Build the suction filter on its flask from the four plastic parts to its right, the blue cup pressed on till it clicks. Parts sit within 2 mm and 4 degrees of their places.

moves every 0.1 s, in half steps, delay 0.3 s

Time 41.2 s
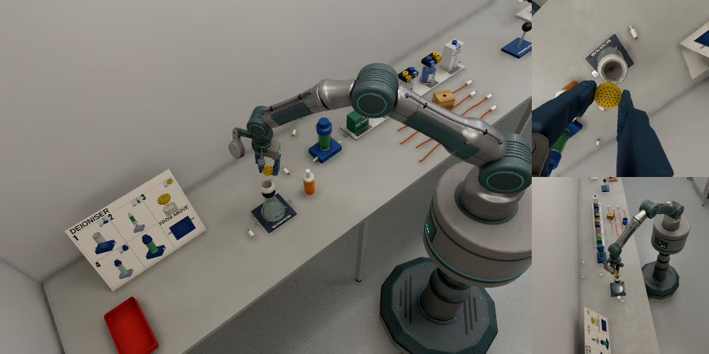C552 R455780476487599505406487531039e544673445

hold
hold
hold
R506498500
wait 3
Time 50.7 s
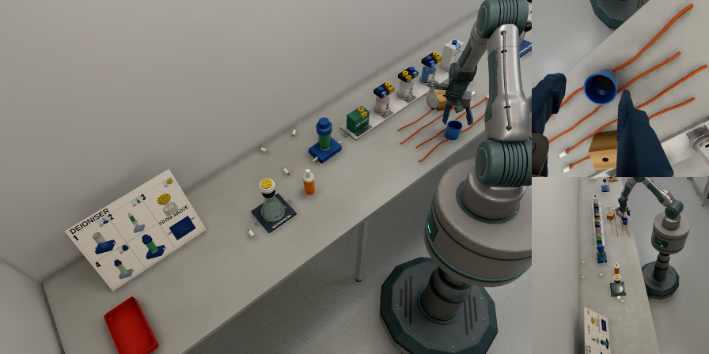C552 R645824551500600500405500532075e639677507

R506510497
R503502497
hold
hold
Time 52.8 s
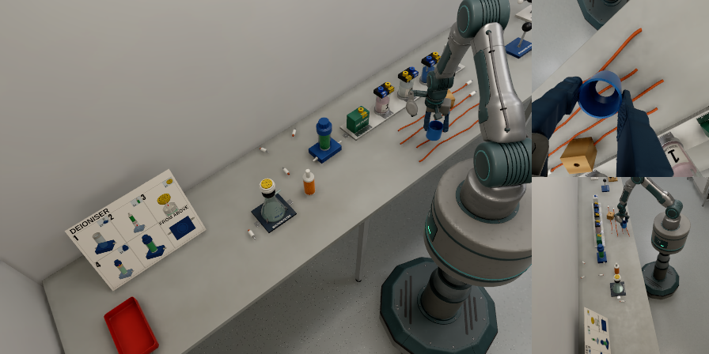C552 R618818540501600501405500533058e618666500

R395468457
R395468457
R395468457
R395466457
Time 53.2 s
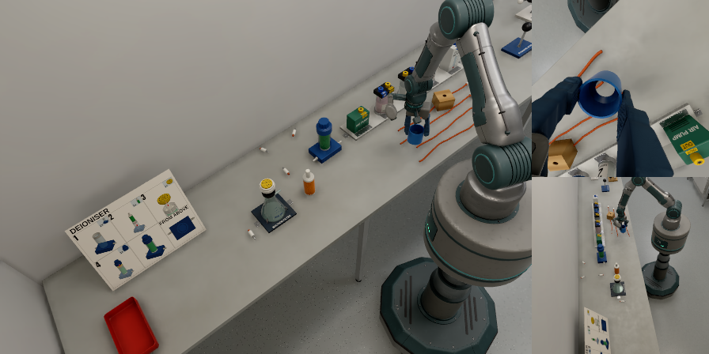C552 R596812532501600501405500533058e604660492

R395466457
R395466457
R395468457
R394466459
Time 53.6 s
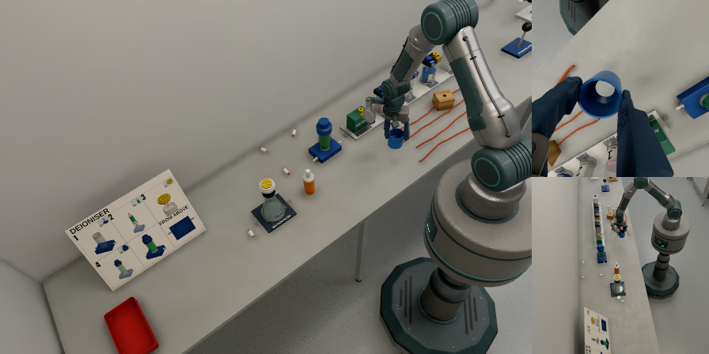C552 R573805524501600501405500533058e591656483

R395466457
R397466459
R397466459
R395466457499498501500
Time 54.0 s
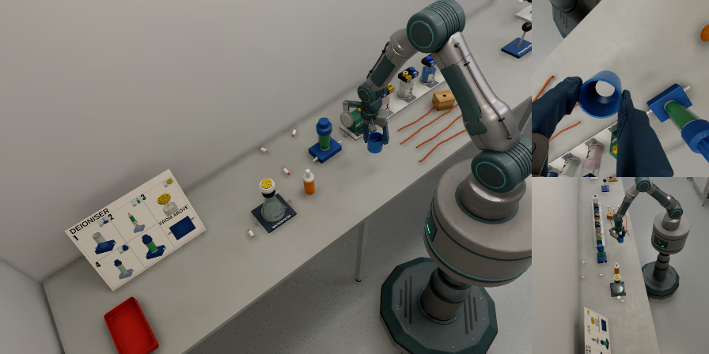C552 R551799516501600501405500533058e581654474

R395466457
R395466457
R398466457
R398464457
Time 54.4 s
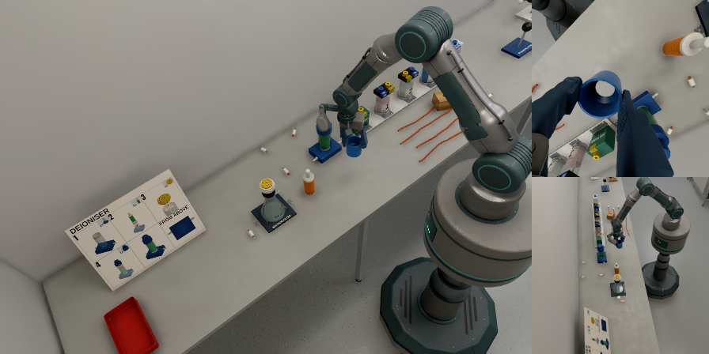C552 R529792507501600501405501532058e572654465

R398464457
R397464459
R398464457
R398462457
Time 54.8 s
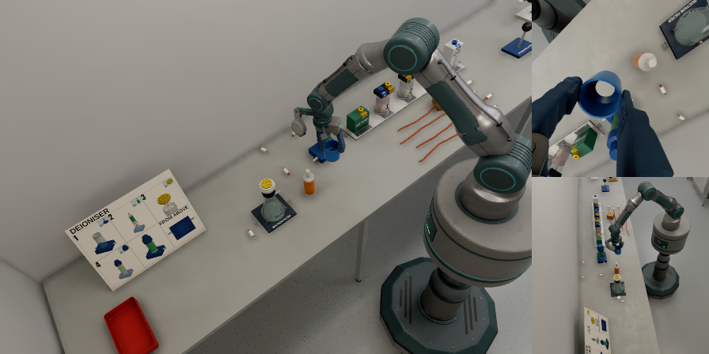C552 R507785499501600501405501532058e564657459

R398462457
R397464459
R398466457
R405474458
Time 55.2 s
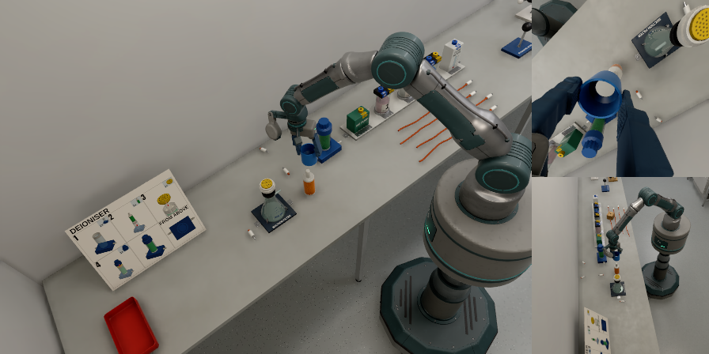C552 R485778491501600501405501532058e555663453

R412482462
R428490469
R442496474
R461498483
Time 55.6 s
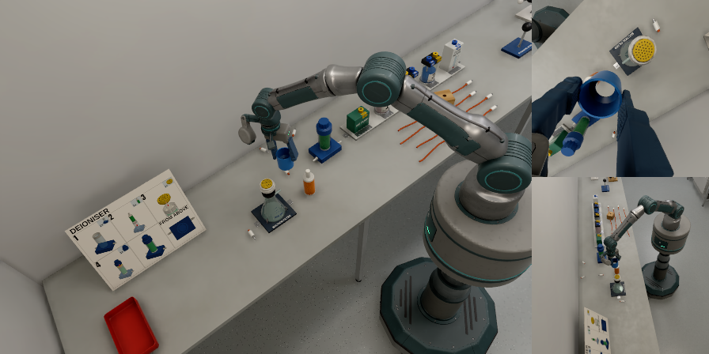C552 R464773483501600501405501532058e545674449

R478498488
R493498496
R500498497
hold
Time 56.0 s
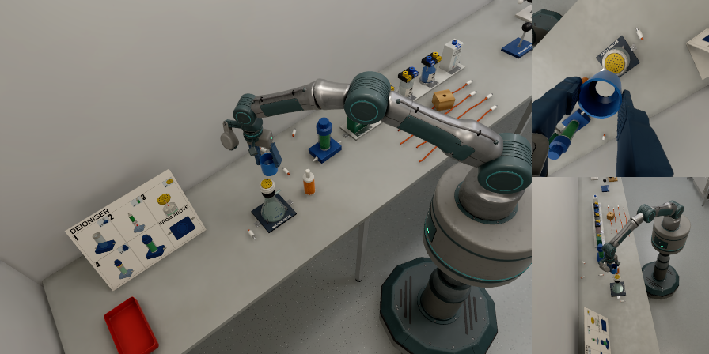C552 R453772479501600501405500532058e540683447

hold
hold
hold
R506498500
hold
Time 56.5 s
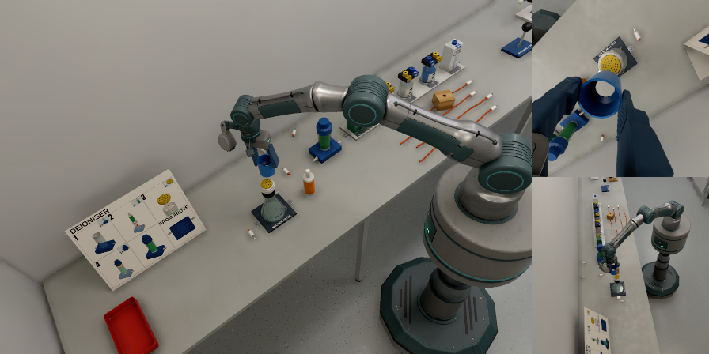C552 R452772478500600501405500532058e539683447

R506496500
hold
hold
hold
hold
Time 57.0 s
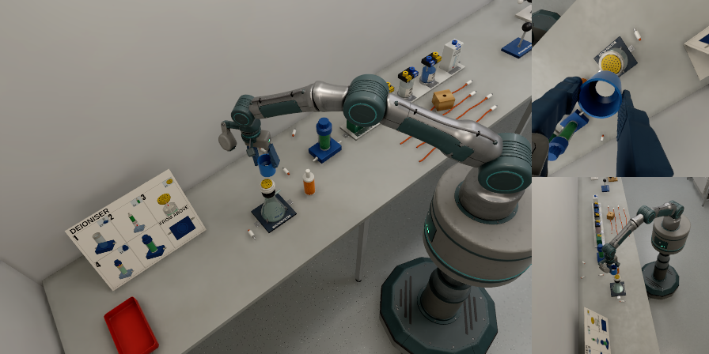C552 R452772479500600501405500532058e540683448

hold
R501500496
R501502490
R499508480
R496512472
R494516465
R494516462
R497516470
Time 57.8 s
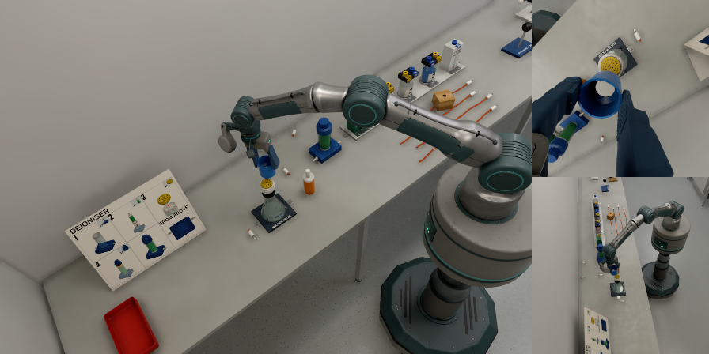C552 R452774476500600501405500532058e539683446

R499514480
R501516490497500500500
R501516496
R503516500
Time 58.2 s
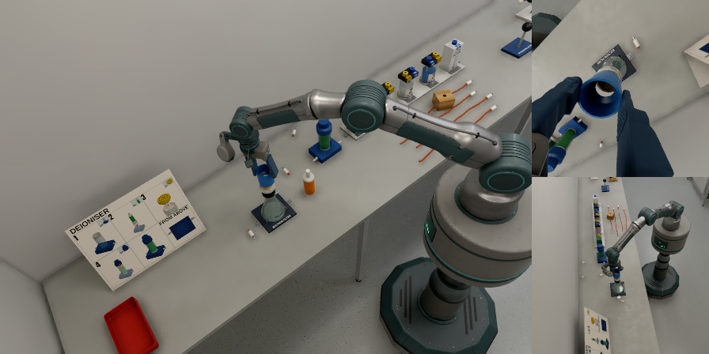C552 R450778470500600501405500532058e538685443

R503514500
hold
hold
R503506500
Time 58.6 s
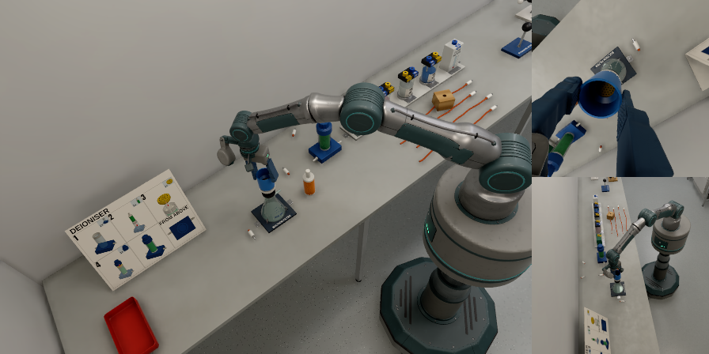C552 R450782469500600499405501532058e537687444

R503510500
R504514498
R504518498
R504522498
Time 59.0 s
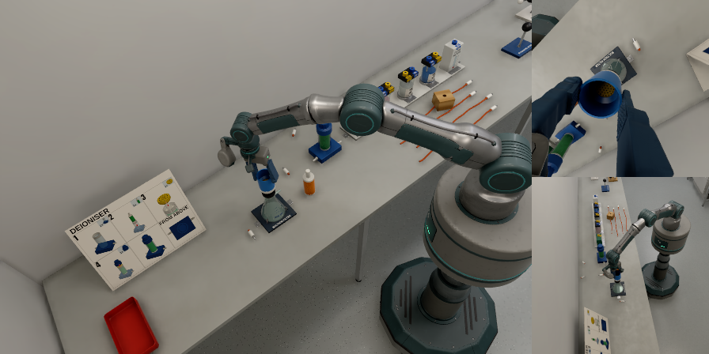C552 R450782469500600500405501532058e536687444

R504526498
hold
R504526498501500501500
hold
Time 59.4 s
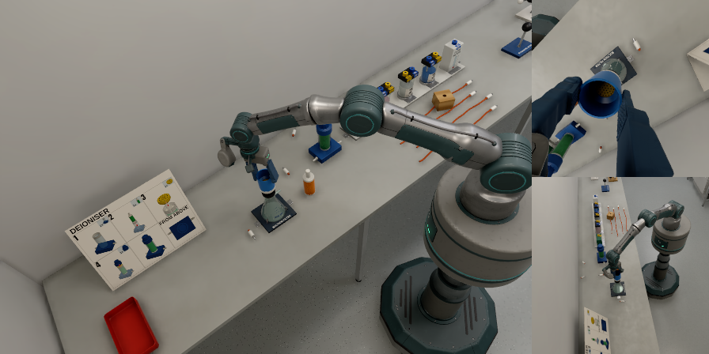C552 R450782469501600499405501532058e536689444

hold
R504530498
R504534498
R504538498
